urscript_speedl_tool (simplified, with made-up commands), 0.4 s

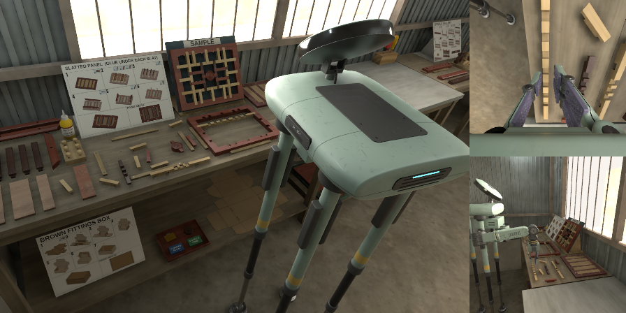R 489 793 1332, -1 100 0, -51 0 86, 22. Base. Camera 861, 7 63 77, 99 -11 0

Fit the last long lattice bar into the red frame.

speedl(in_tool([-0.013, -0.006, 0.022, 0.00, 0.00, 0.01]), a=5)
rq_move(209)
set_base([0.000, 0.000, 0.000])
